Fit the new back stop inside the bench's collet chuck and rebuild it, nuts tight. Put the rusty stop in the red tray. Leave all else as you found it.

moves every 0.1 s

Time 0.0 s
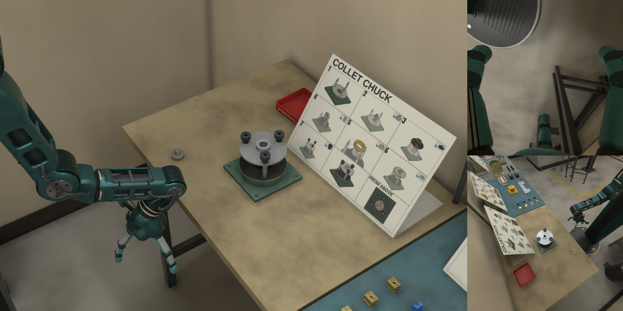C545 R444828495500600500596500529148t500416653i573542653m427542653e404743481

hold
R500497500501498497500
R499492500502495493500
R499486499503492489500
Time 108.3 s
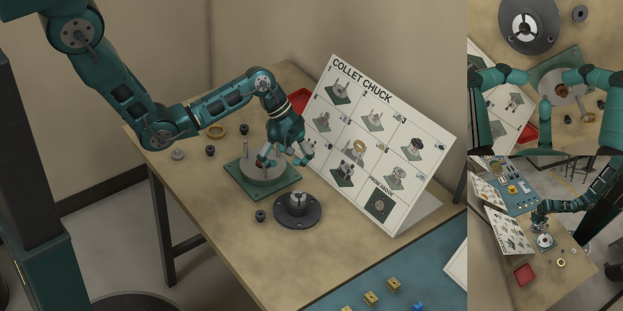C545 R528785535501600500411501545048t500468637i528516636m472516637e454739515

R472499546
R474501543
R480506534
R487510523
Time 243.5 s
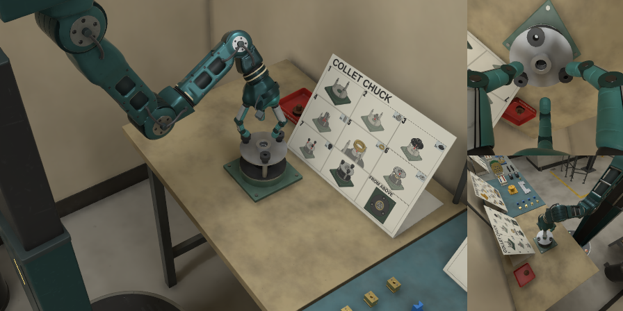C545 R513773551501600501417500556071t500455653i538522653m462522652e451738523

R453489472499499501500t500483500i516509500m484509500
R454489472t500482500i516509500m484509500
R455489474t500482500i516509500m484509500
R463491479t500482500i516509500m484509500
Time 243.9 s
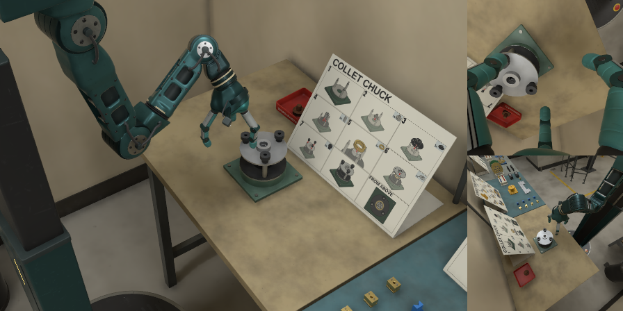C545 R494769540501600501416500555117t500432653i557533653m443533653e437744513

R473494484t500483500i516509500m484509500
R486497492t500488500i513508499m487508499
Rt500491499
R500501500m497502500
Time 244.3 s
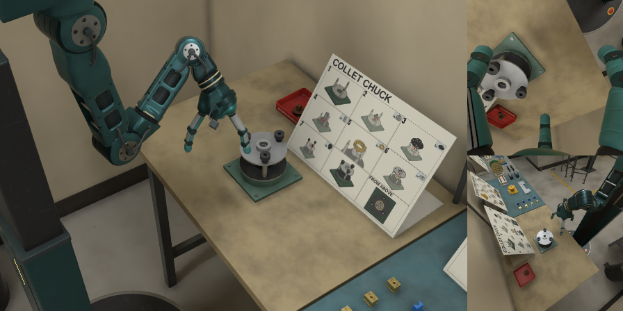C545 R489767537500600500416500555148t500417653i572542652m428542652e432745509

Rt500499500
hold
hold
hold
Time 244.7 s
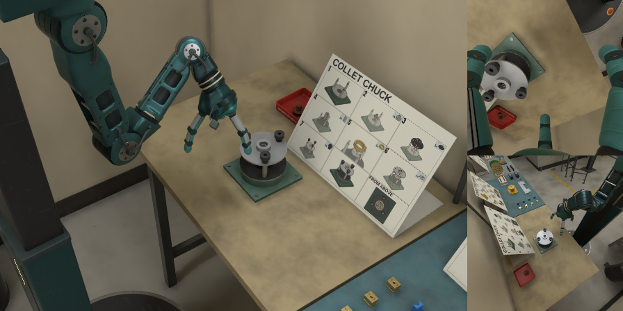C545 R489768537500600500416500555148t500416653i573542652m427542653e432745509

hold
hold
hold
hold
hold
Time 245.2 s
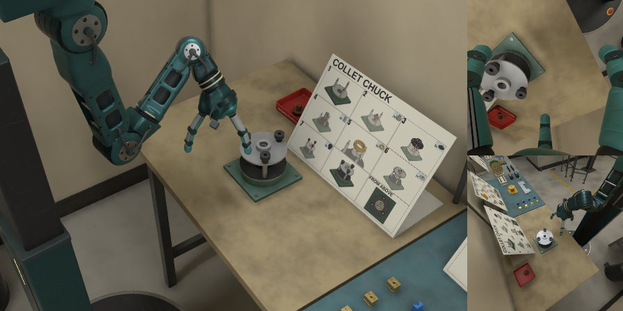C545 R489768537500600500416500555148t500416653i573542652m427542653e432745509

hold
hold
hold
hold
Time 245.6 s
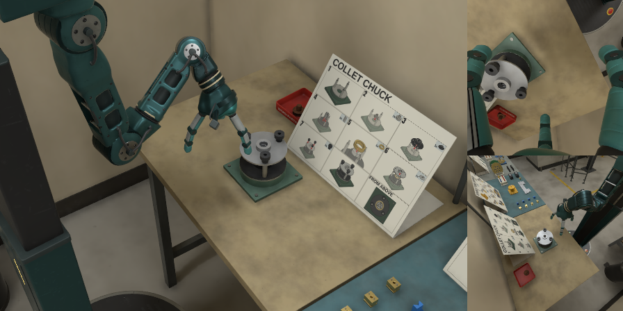C545 R489768537500600500416500555148t500416653i573542652m427542653e432745509

hold
hold
hold
hold
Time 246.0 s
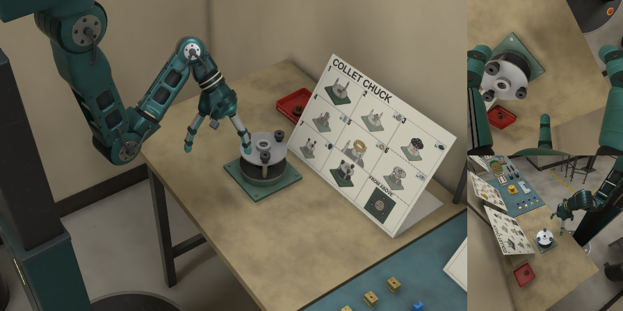C545 R489768537500600500416500555148t500416653i573542652m427542653e432745509

done
